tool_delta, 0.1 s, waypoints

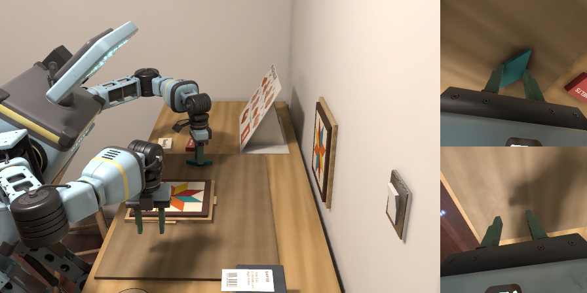R -185 699 1113, 1 100 0, 100 -1 -1, 46. L -83 745 1660, -1 100 0, -25 -1 97, 38. Base. Camera 1600, 0 39 92, 100 1 0

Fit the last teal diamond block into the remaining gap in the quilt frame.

R500500500 L500500480500500498490 B500500500
